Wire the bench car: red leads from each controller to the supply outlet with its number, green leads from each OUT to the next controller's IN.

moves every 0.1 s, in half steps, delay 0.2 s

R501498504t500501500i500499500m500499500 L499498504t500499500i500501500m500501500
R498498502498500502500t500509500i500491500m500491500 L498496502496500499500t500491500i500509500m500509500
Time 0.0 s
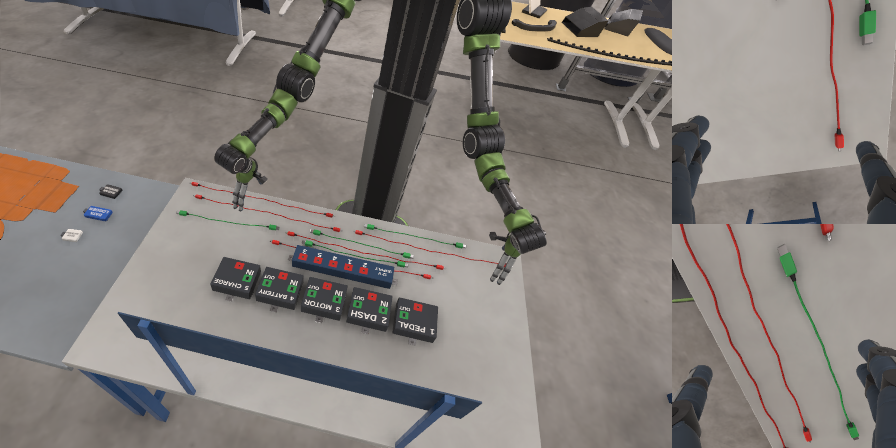C551 R442769499500600500456500410126t500425646i512574647m488574647e482683550 L664769434500600500544500590126t500575645i512426647m488426647e635693501

R494500497493502507500t500512500i500488500m500488500 L496494501490502498500t500488500i500512500m500512500
R485498491484506511500t500511500i500489500m500489500 L485486505478504496500t500489500i500511500m500511500
R478496486472512517500t500510499i500490499m500490499 L473476511467506492500t500489500i500511500m500511500
R470490486465518522500t500511500i500489500m500489500 L457462524457510490500t500489500i500511500m500511500
R468486488463522523500t500511500i500489500m500489500 L444446538451512489500t500489500i500511500m500511500
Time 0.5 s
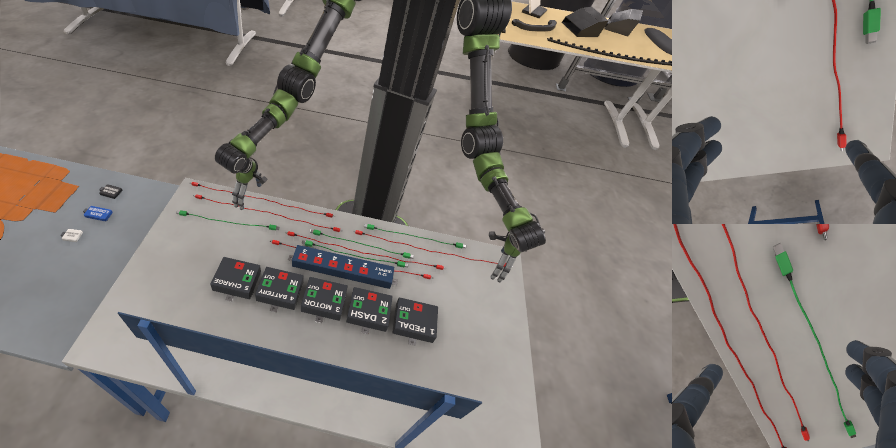C551 R442769498498600497455497411109t500436646i512562647m488562647e483685551 L664768434501600496545503589109t500564646i512437647m488437647e635695503

R465480491463528523500t500512500i500488500m500488500 L429432553451516491500t500489500i500511500m500511500
R464476495463530521500t500511500i500489500m500489500 L416422567451520491500t500489500i500511500m500511500
R466474497464534519500t500511500i500489500m500489500 L406416576454522493500t500489500i500511500m500511500
R465472499466536518500t500511500i500488500m500488500 L401414583458526494500t500489500i500511500m500511500
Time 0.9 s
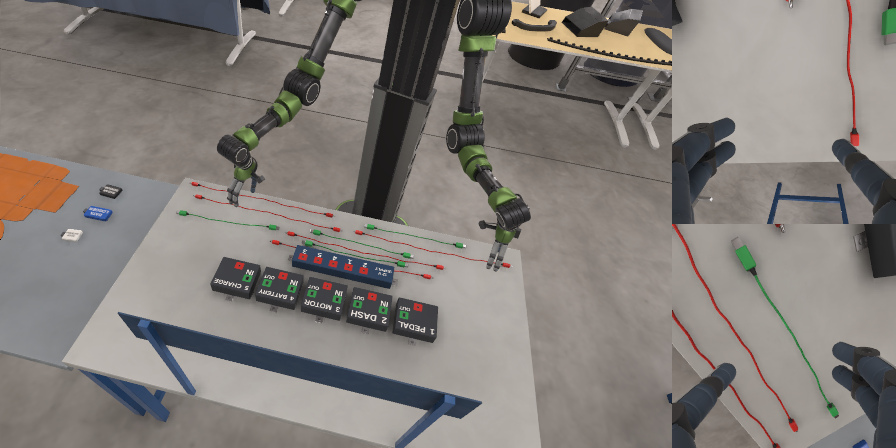C551 R437767495485597481448476418083t500449646i512549647m488549647e487693560 L657762438505596473550521584084t500551646i512450647m488450647e628706523

R465470501466538516500t500512500i500488500m500488500 L400412587462526497500t500489500i500512500m500512500
R465468503469540514500t500512500i500488500m500488500 L400414587466530497500t500488500i500512500m500512500
R465468503469542512500t500512500i500488500m500488500 L400414587469532500500t500488500i500512500m500512500
R464470505471544511500t500509500i500492500m500492500 L400416587471534501500t500487500i500512500m500512500
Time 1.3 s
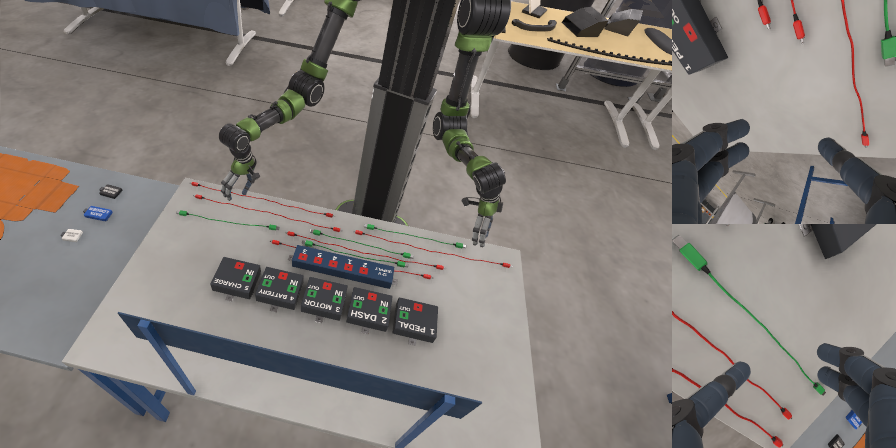C551 R431763494471590468437457435056t500463646i512536647m488536647e491699568 L642749449504587451561536570058t500538646i512463647m488463647e622712547

R464470505472544509500t500512497i500491498m500491498 L400416585473534501500t500493498i500506499m500506499
R465470503472544507500t500504500i500496500m500496500 L401416583475536501500t500480493i500516495m500516495
R465470503472544507500t500510497i500492498m500492498 L413424573479534502500t500494498i500505499m500505499
R465470503475546505500t500520492i500483495m500483495 L432438558485528503500t500485495i500512497m500512497
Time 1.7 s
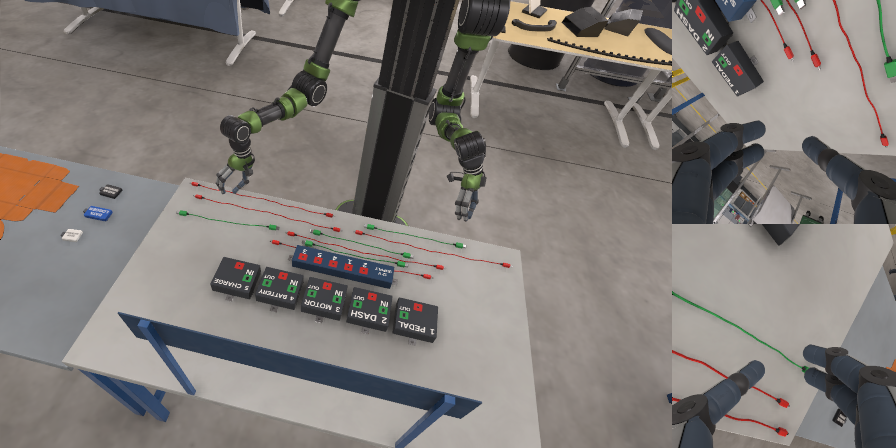C551 R426759494459583462429445455034t500474646i512525647m488525647e493702573 L628737459497580440571545555033t500525646i512475647m488475647e621712568

R465470503475546505500t500504499i500497499m500497499 L456460540489520502500t500508503i500496502m500496502
R463470503475546503500t500493503i500504502m500504502 L475478522t500508503
R463472503475546503500t500487505 Lt500510504
R461472503475546501500 L497496504
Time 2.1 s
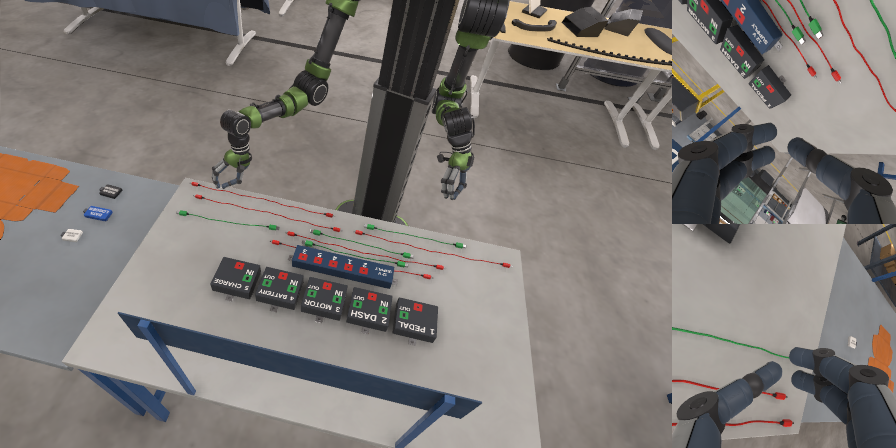C551 R419754495446576463423438484004t500491640i512512643m488512643e494704576 L614725471485572433578550536009t500512642i512486644m488486644e626710579

R461470503475548501500
R461470503475548501500
R459470500477548502500
R459470500477548502500
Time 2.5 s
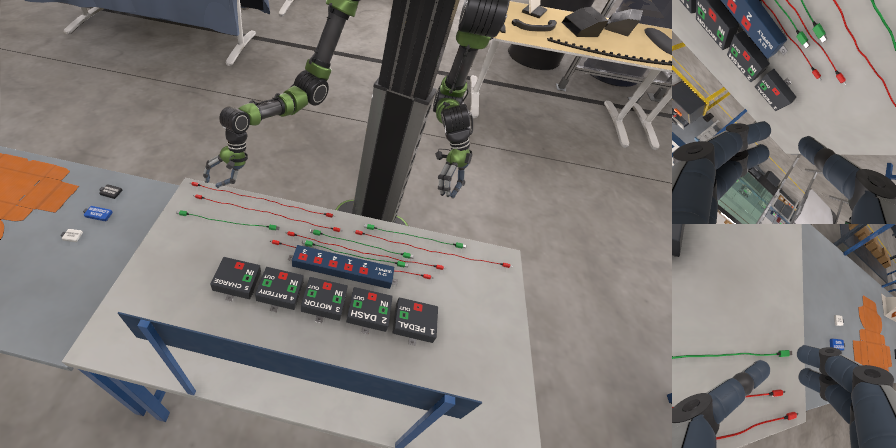C551 R413750495438571467423437508024t500479645i512520647m488520647e494704577 L612724472483572432579551534025t500522645i512480646m488480646e627710581

R459468500478546500500
R459470500478546500500
R457468500476546499500
R456468498475548501500
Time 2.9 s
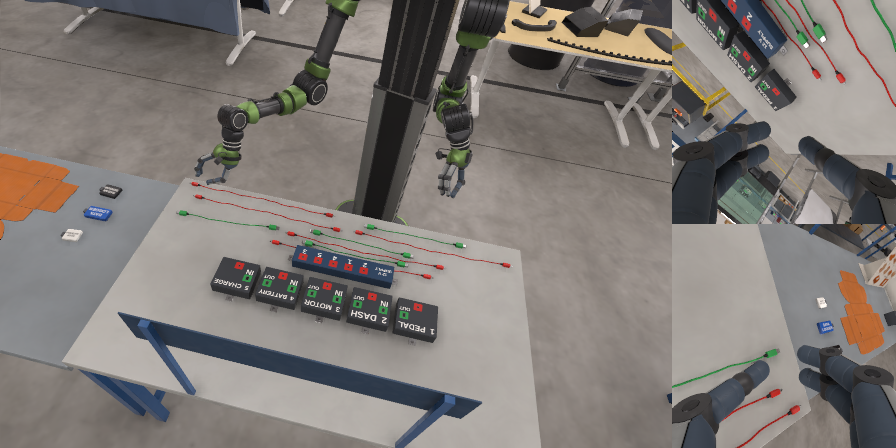C551 R407746495430567475429439535025t500478645i512520647m488520647e493703577 L612724472483572432579551534025t500522646i512480646m488480646e626710581

R455468500475548501500
R455468500475548501500
R453468499475546501500
R452468497475546503500
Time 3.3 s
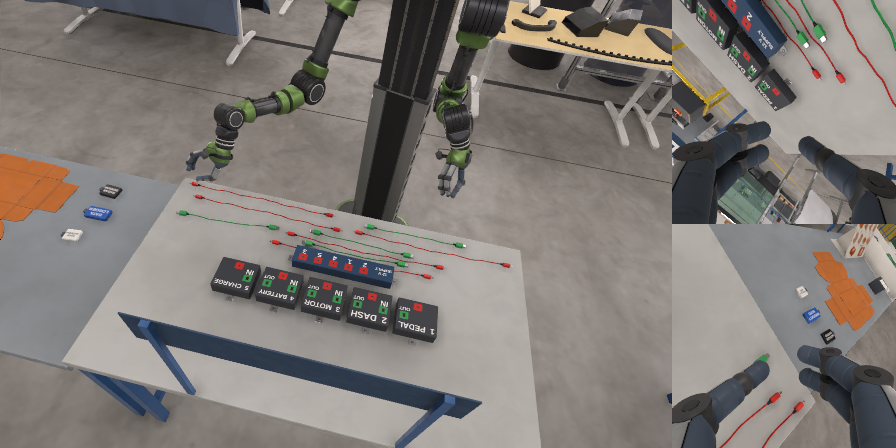C551 R399741495425565487442446561025t500478645i512520647m488520647e491702575 L612724472483572432579551534025t500522646i512480646m488480646e626710581

R452468497475546503500
R452466497475546505500
R449464498475544505500
R447466498474544507500
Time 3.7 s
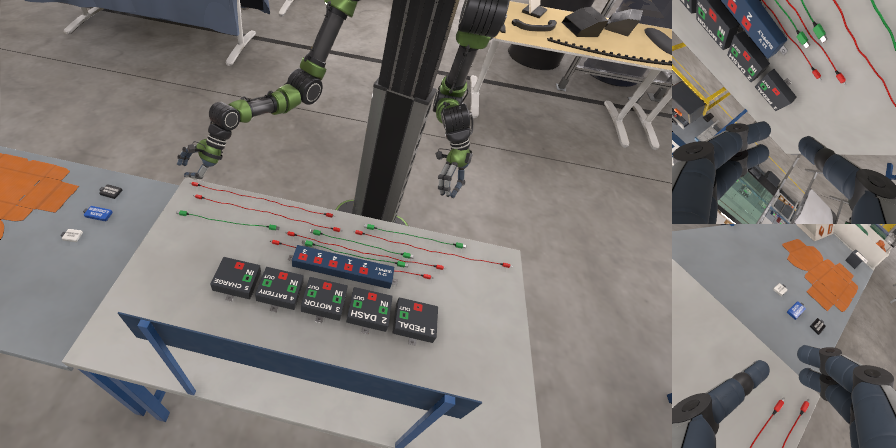C551 R391736495423563497460455580025t500478645i512520647m488520647e488700572 L612724472483572432579551534025t500522646i512480646m488480646e626710581

R453468499478538508500
R462474499482532507500
R476480499487520506500
R488488500493512503500
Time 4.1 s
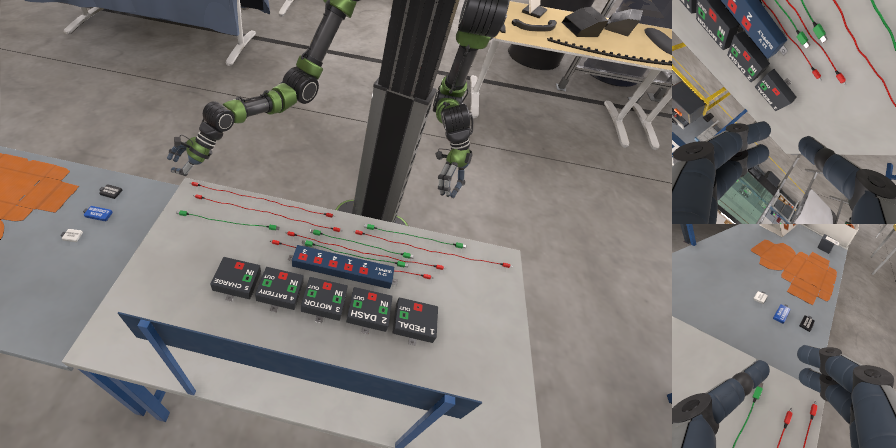C551 R383731495421561507482465592025t500478645i512520647m488520647e485696568 L612724472483572432579551534025t500522646i512480646m488480646e626710581

hold
R500496502
hold
hold
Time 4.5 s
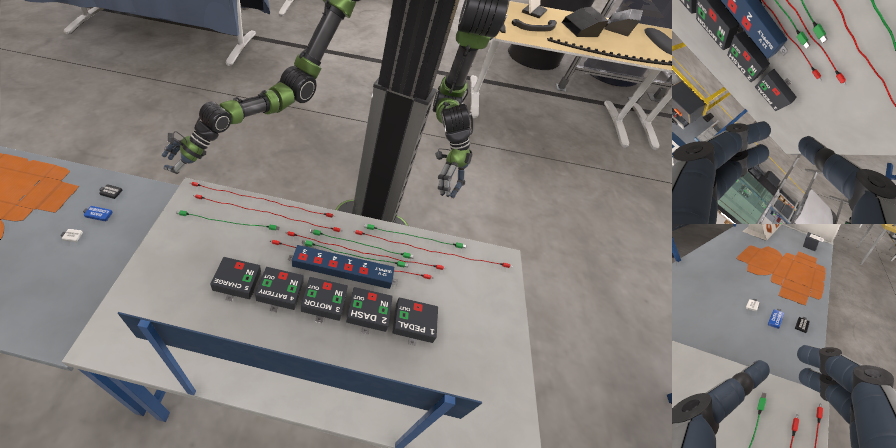C551 R380729494421560512491470595025t500478645i512520647m488520647e483695566 L612724472483572432579551534025t500522646i512480646m488480646e626710581

hold
hold
R504498503
R503496505 L504498503
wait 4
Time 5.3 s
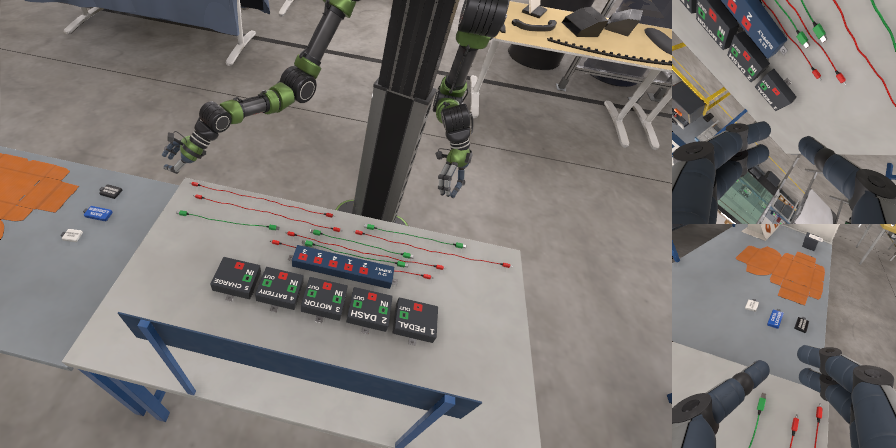C551 R380729495421560512491470595025t500478645i512520647m488520647e483695567 L612724472483572432579551534025t500522646i512480646m488480646e626710581

L502502502
R502504500e500506498 L502506502e498506498
R502514500e500516498 L502516502e498518498
R502528500e500530498 L502530500e498532498
R502542502e500544498 L502544500e498546498
R502556502e500552500 L502556500e500554500
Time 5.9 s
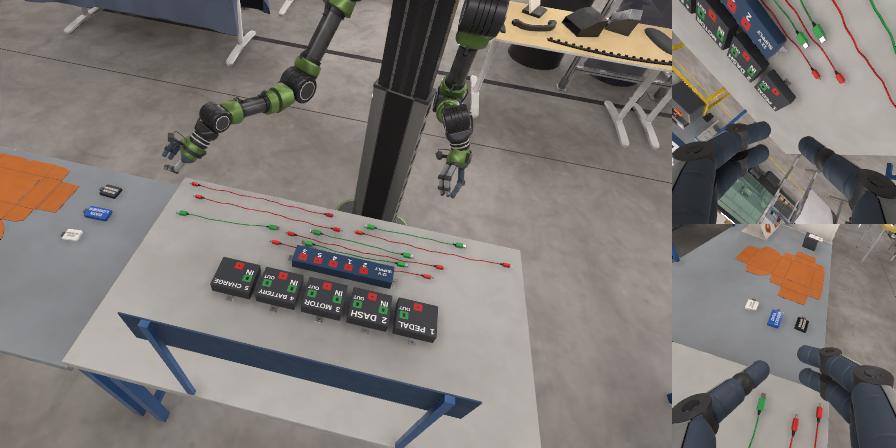C551 R380730495421560512491470595025t500478645i512520647m488520647e483696567 L612725472483572432579551534025t500522646i512480646m488480646e626710581

R502568502e500558500 L502568500e499556504
R502568502e500558500 L502568502e500558502
R502566502e500558500 L502568502e500558502
R502558502e500558498 L502560502e500560500
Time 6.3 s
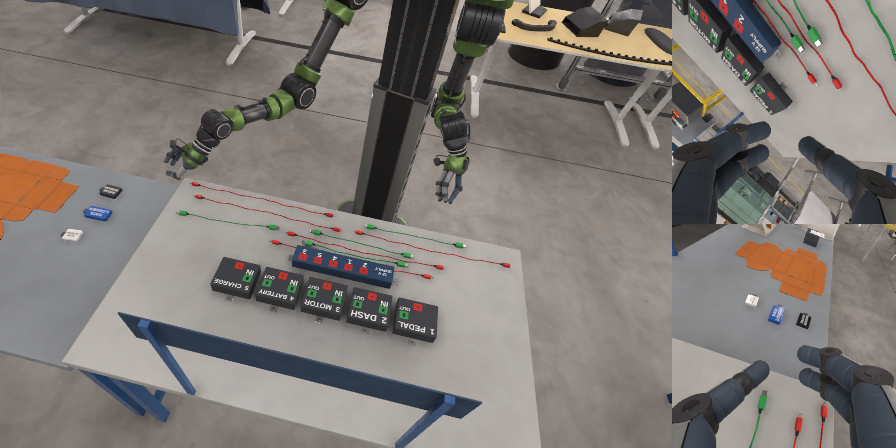C551 R380738495421560512491470595025t500478645i512520647m488520647e483703567 L612733472483572432579551534025t500522646i512480646m488480646e627717581

R504556501e500558498 L502558502e498560498
R502556500e500558498 L502558502e498560498
R502554500e500558498 L502558502e498560498
R502556500e500558498 L502558502e498560498
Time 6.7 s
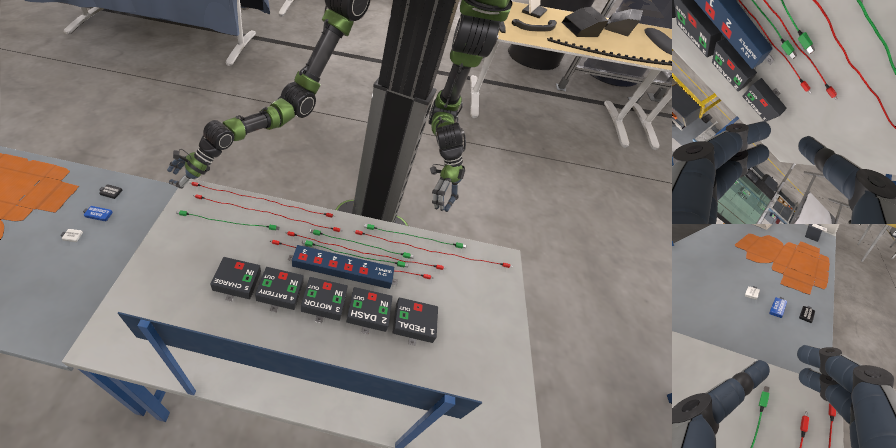C551 R380748495421560512491470595025t500478645i512520647m488520647e483712567 L612743472483571432579551534025t500522646i512480646m488480646e627726582

R502558502e500558500 L502560502e498560498
R502556502e500558500 L502558502e498560498
R502556502e500558500 L502558500e498560498
R502554502e500558498 L502556500e498560498
